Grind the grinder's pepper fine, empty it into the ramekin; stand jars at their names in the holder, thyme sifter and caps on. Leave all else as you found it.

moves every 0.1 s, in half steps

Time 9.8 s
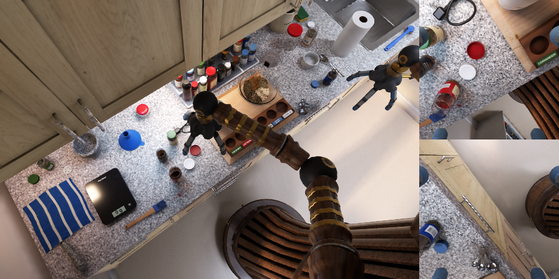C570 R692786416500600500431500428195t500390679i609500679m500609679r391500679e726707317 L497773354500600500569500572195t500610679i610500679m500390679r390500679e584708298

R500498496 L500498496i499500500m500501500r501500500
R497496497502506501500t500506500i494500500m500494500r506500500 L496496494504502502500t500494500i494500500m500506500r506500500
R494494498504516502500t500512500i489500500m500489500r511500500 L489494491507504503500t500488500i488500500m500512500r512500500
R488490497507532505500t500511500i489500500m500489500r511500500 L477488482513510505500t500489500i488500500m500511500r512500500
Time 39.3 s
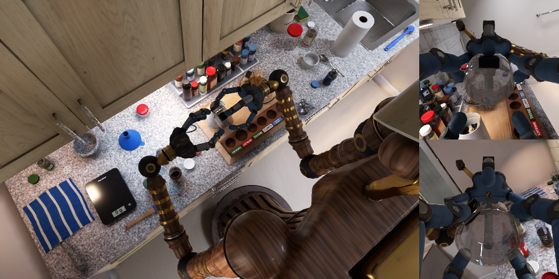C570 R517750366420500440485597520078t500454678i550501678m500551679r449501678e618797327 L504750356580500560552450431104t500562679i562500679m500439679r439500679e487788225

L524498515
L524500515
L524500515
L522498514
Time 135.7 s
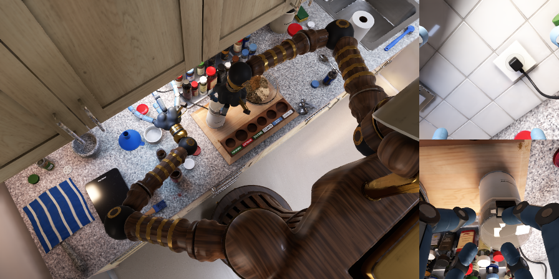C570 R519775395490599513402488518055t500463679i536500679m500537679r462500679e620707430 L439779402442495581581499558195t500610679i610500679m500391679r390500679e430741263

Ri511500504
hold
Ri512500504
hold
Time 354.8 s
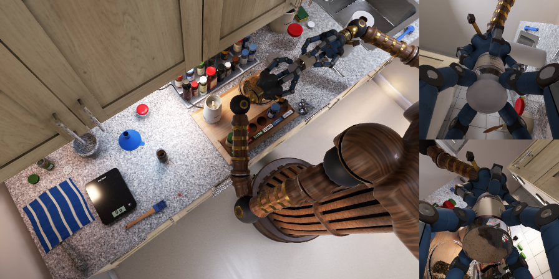C570 R610748435419500441441499581052t500463678i534500678m500534678r464500678e759757428 L589748419581500559551550430048t500531677i535499679m501464677r469500676e541780278

Ri458500473m500455472 Lt499473485
Rt500530484 Lt499473485
Lt499473485
Lt499473485
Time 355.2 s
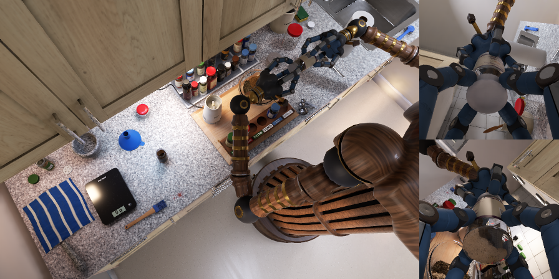C570 R610748435419500441441498581051t500463678i534501678m501534678r464500678e759757428 L589748419581500559551550430048t500531677i535499679m501464677r469500676e541780278

Lt499473485
Lt499473485
Lt499473485
L500500496502500501500t499473485
R501498498493500495500 L500500496507500505500t499473485
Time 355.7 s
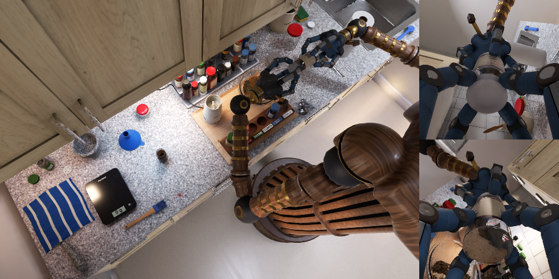C570 R610748435419500441441498581051t500463678i534501678m501534678r464500678e759757428 L589748418581500559551550430048t500531677i535499679m501464677r469500676e541781278

R501498498487500490500 L499498497513500510500t499473485
R501500498476500481500e506474522 L499498497525500517500t499473485r543500469
R501500498463500474500 L499500497537500526500t499473485
R501500498451500466500e512456533 L499498497548500536500t499473485
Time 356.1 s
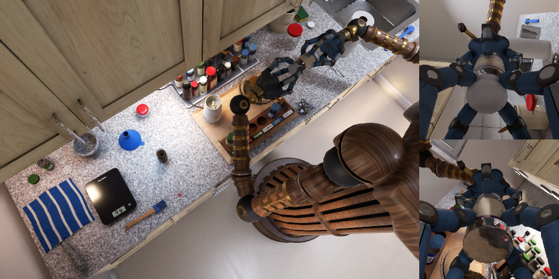C570 R610748435419500441442521579051t500463678i534501678m501534678r464500678e761752432 L588748419581500559543568441048t500531677i535499679m501464677r469500676e544782279

R501500498446500459500 L499498497556500541500t499473485
R501500498441500455500 L498498499560500543500t499473485e525514513
R500498500439502454500e506474518 L498498499562498544500t499473485
R499500497441502455500e498502499 L499498497562498544500t499473485
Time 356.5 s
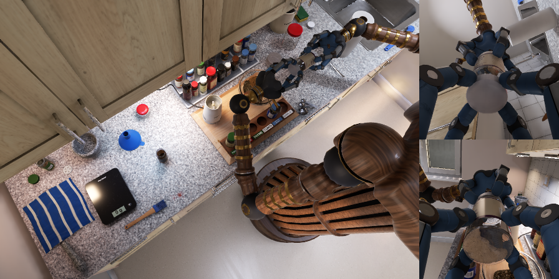C570 R610748435420500440457569558051t500463678i534500678m501535678r465500678e763742439 L588748419581500559516596478048t500531677i535499679m501464677r469500676e550786282

R499500497440502457500e498504499 L499496497562500544500t499473485m500541476
R502500496438502456500e502498501 L499496497562500544500t499473485i459500475
R501500498441502455500e503502497 L501496498560498543500t499473485
R501500498447502460500e501508494 L499496497555498539500t499473485
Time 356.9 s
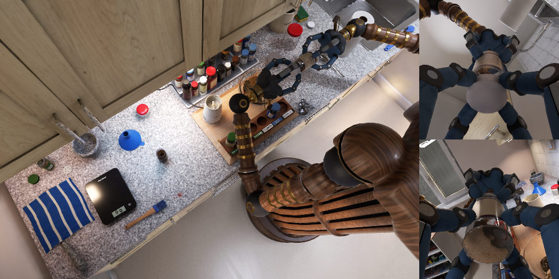C570 R610748435420500440485597520051t500463678i535500678m501534678r465500677e763742439 L588748419581501558483596523048t500531677i535499679m501464677r469500676e555789285

R499500497454504465500e502502496 L500496496549498532500t499473485
R499502497465504474500e500504496 L499496497536498524500t499473485
R501500498477502482500e498512490 L500496496524498515500t498473485i460503476r544497468
R501500498487502490500 L500496496514500508500t498473485i461504477m504540476r544495468
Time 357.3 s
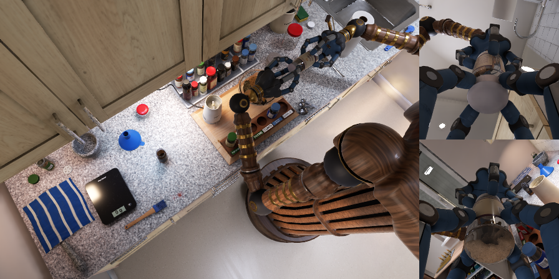C570 R610748435420500440505600493052t500463678i536498679m505534678r466502677e763744438 L588748420581500559466582546047t500531677i533496678m498465677r468503677e558790287

Lt498473485i461505477m505540476
Lt498473485m506540476r545494468
Lt498473485i461506477r545493468
Lt498473485m506540476
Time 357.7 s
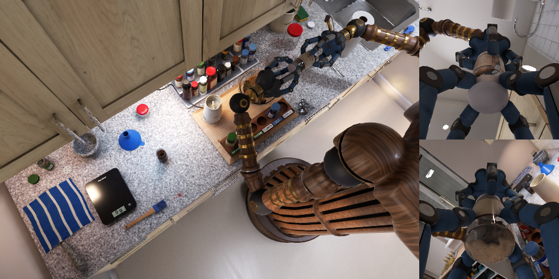C570 R610748435420499441505599491051t500463678i536497679m506534678r467503677e763745437 L588748420581501559465581547047t500531677i533497678m498465677r468503677e558790287

Lt498473485i461507477r545493468
L500496496506500501500t498473485m506540476
R499500497496502494500 L500496496509500504500t498473485r545493468
R499502497491502492500 L500496496511500505500t498473485i461507477r545492467
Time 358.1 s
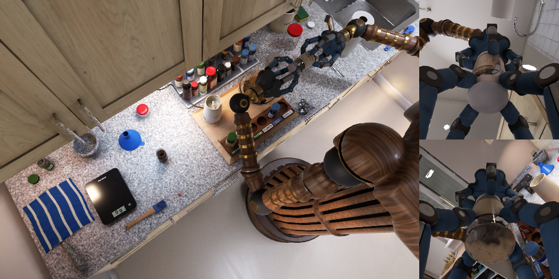C570 R610748435419499441506599491051t500463678i537496679m508534678r468504677e763744437 L588748420581501559464580549047t500531677i533497678m498465677r468502677e558790287

R502502496489500491500 L501496494513500505500t498473485m506540476
R501502498489500489500i455505472r538495476 L501498494512500507500t498473485i461508477
R499500497491502490500 L498496495512500507500t498473485m507541476r545491467
R499500497492502492500 L498496495513500505500t498473485i461509477
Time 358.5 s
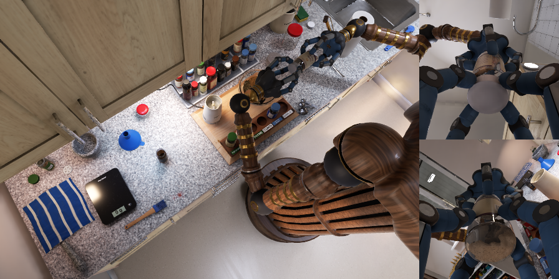C570 R610748435420499441511598485050t500463678i537492679m513533677r470508676e763743438 L588748420581501559460575552047t500531677i534497678m498465677r468502677e559790287

Lt498473485
Lt498473485r545490467
Lt498473485i461510477m508541475
Lt498473485
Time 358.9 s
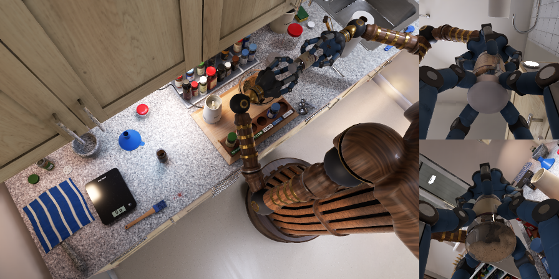C570 R610748435419499441511598484049t500463678i537490679m514533677r470508676e763743438 L588748420580501559460574554047t500531677i534497678m499465678r468502677e560790287

Lt498473485r545489466
Lt498473486i461510477r545489467
Lt497473486
Lt497473486i461510477
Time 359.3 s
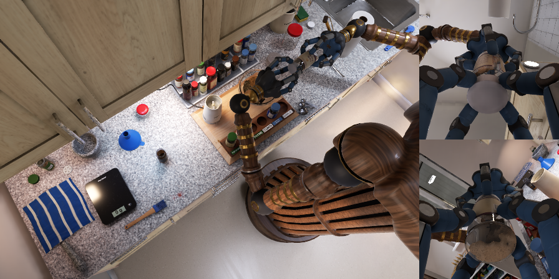C570 R610748435420499441511598484049t500463678i537490679m515532677r470509675e763743438 L588748420580501559460574553047t500531677i534498678m500465678r468501677e560790287

Lt497473485
L500496496504502500500t497473485i461510477r545489466
R501502498501502498500 L500496496501502498500t497473485
R501502498506502502500 L500498496497500497500t497473485i461510477
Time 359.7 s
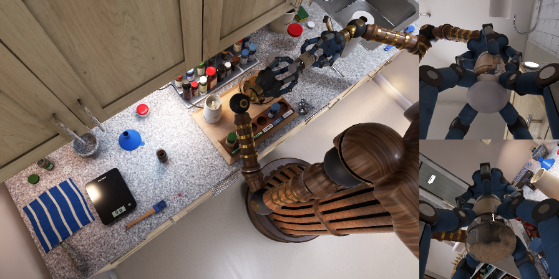C570 R610748435419499441510598485049t500463678i537490679m515532677r470509675e763743438 L588748420581501559461576552047t500531677i534499679m501465678r468500677e559790287

R501502498509500504500 L501498494496500494500t497473485
R501500498509500504500 L501496494496500494500t497473485
R500500500507502503500 L498496495496500494500t497473486m502541475r544493467
R500502500505502504500 L498498495496500494500t498473485i458505475m500541475
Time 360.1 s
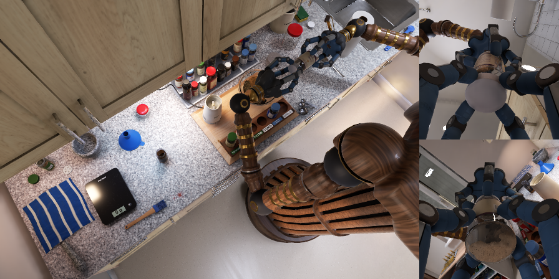C570 R610748435420500440506600492049t500463678i537490679m514532677r470508675e763745437 L588748420581501559464581547047t500532677i537503680m507465677r471496676e558790287

Lt498473485i458503475m498541475r542496467
R500500500t500527486i457508475m488460476r533493480 Lt498474486i457501476m496541476r542498468
Rt500513494i475508487m489477488r516493492 Lt498474486i457500476r542499468
Rt500495499i500507497m489503498r492493501 Lt498474485i457499475m495541475r542500468
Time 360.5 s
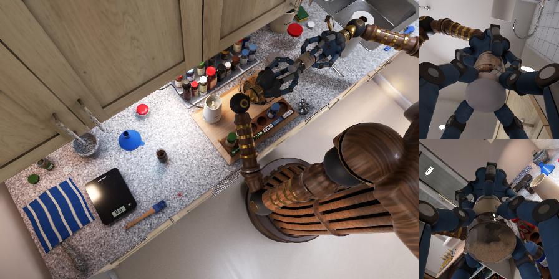C570 R610749435420500440504600494050t500463678i537491679m514533677r470508676e762745437 L588748420581501559465582545047t500531677i537504680m507465677r472495675e558790287

Rt500487501i513507500m489517501r481493503 Lt498474485i457499475m495541475
Rt500487501i515508500m490520502r480495503 Lt498473485
Ri514507501m493517502r484496502 Lt498474486i457497475m493541476r541502469
Rt500498501i505503501m497506501r494498501 L501498498503500499500t498474487i456494475m490541476r540505470
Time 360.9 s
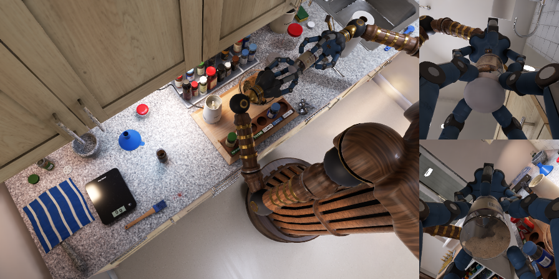C570 R610749435420500441505600493078t500450679i549498678m502548678r452501678e763745436 L588748419581500559465582546047t500531677i538505680m511465677r473493674e559790287

Rt500501500i500501500m499500500r500499500 Lt499474486i456493474m488541475r540506470
L500500496
Rm500499500 Lt499474486i456493474m488541476r539506472
hold
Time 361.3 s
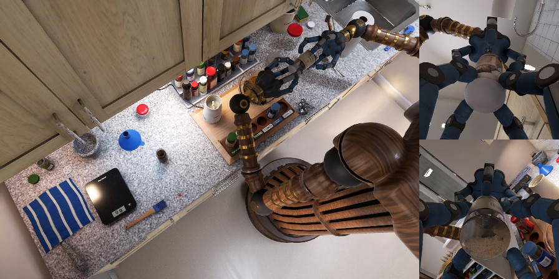C570 R610749435419500441505600493081t500450679i551500679m500551678r449500679e763745436 L588748420581500559466581547047t500531677i538503680m508465677r473495675e559790287

Lt499474485i456493473m489541475r539506471
hold
hold
hold
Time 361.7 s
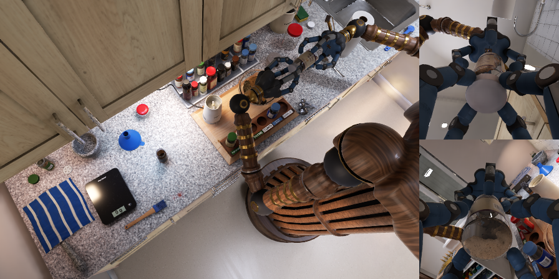C570 R610749435419500441505600493081t500450679i551500679m500551678r449500679e763745436 L588748420581500559466581547047t500531677i536499679m501465677r470500676e559790287

hold
R504498500 L498498495t499474485i458499475m497541475r542500470
R513498505 L495498491
R524498515 L488498488
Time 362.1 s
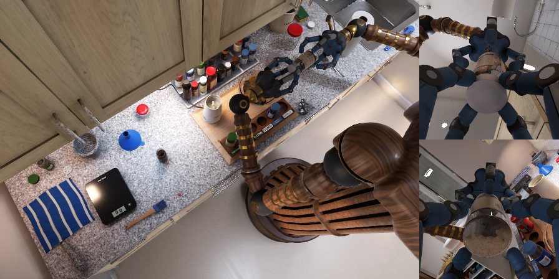C570 R611749436419500441505600493081t500450679i551500679m500551678r449500679e764745436 L588748419581500559466581547047t500531677i535498679m501464677r470500676e559790286

R532500522 L485500485500502504500
R539504530505498498500 L484502482503504512500
R539508536510496498500t500502500i498500500m500498500r502500500 L488502482506506522500
R535520545518494494500t500505500i496500500m500496500r505500500e502470527 L493504482507508534500e439476500
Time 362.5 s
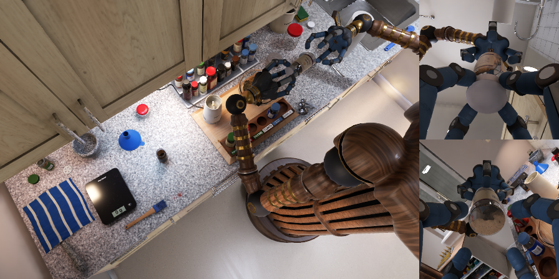C570 R619750443420502440506600496080t500450679i550500679m500550678r450500679e767743434 L585748416582506557460577549047t500531677i536499679m501464677r470500676e554788285

R528532551525490491500i496500500e492460544 L498508484511510541500e427466504
R525542559534486491500t500505500i496500500m500496500r505500500e484452554 L503510488512514544500
R526548561541484489500t500504500i496500500m500496500r505500500 L508508491511516546500t499474485i458499474m498541475
R532550563545486487500i496500500m500496500 L512508492511516546500
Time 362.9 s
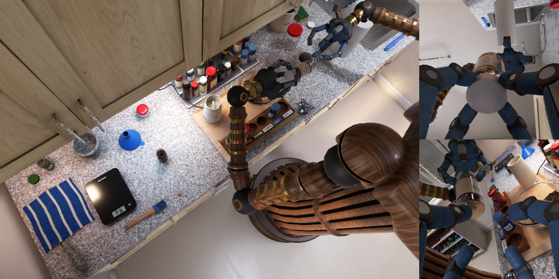C570 R626760456426522436511597521069t500457679i545500678m500545678r456500679e765733444 L585751414581530550443556560047t500531677i536499679m501464677r470500676e538780287

R538550564546490485500t500502499i497500499m500497499r504500499 L515508491511518546500
R542550564545492482500t500509497i488500496m500488496r512500496 L517508492509520545500
R543550562545492480500t500501500i499500500m500499500r502500500e499436532 L516506494510522543500
R541550563544492478500t500504499i493500498m500493498r507500498e500434530 L515508496508524543500
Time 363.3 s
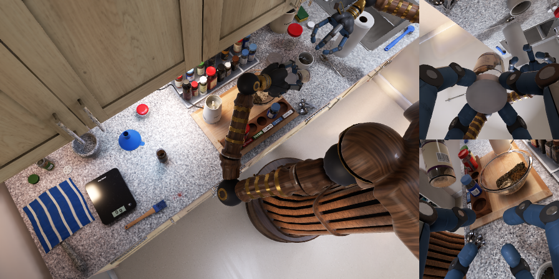C570 R635772471435551443520583552055t500463677i538500676m500537676r464500677e765722450 L588754413574554541438530572047t500531677i536499679m501464677r470500676e522769295

R537550561542494477500t500495502i505500502m500505502r494500502e497440527 L515508496508526543500
R535550561541494476500m500504502e493444525 L515508496505526544500
R532548562541494476500e486446529 L515506496504528543500
R528548562540494473500 L516506494504530541500
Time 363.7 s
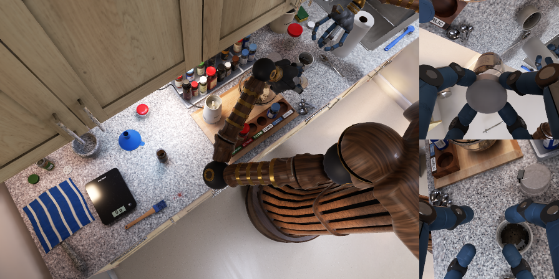C570 R643785486449576460528559576063t500459679i542500678m500542679r459500678e764710456 L591757412560575530448508585047t500531677i536499679m501464677r470500676e508754309

R524550562538494473500 L516506494502530540500
R522550566536494472500 L514508493501530539500
R519550569533492473500 L513508495499532539500t499474485i457499474m498541475r542500471
R514550574531492472500e442466545 L513506495497534538500
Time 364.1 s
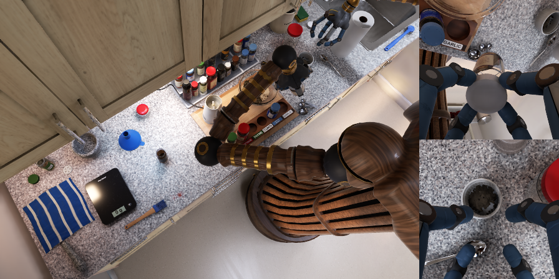C570 R649797502468592479533531589064t500458679i542500678m500542679r458500678e757701463 L594760411540590518469494595047t500531677i536499679m501464677r470499676e501738327

R511550576529492473500e432468547 L513506495495534537500
R510546578524492473500e429482544 L514508493494532534500e507422596
R509542580522492474500e424498540 L514508493492532534500
R506538583518490479500e424506535 L516512494493532532500e519426588
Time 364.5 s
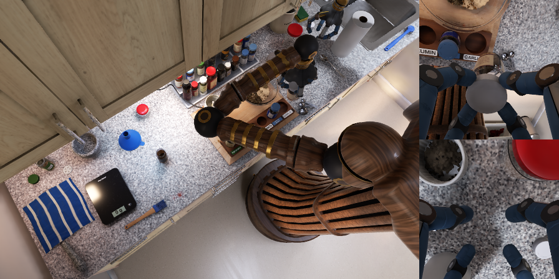C570 R652808521487599495530509595064t500458679i542500678m500542679r458500678e743697472 L596762410518598506496494600047t500531677i536499679m501464677r470499676e502721348

R505534585514488482500e424514531 L516520494493528527500e518416580
R504530587510488487500e423522528 L511532494493522521500e520438561
R504526587505488489500 L507540494496514514500
R503518580501488492500 L502546494499508506500
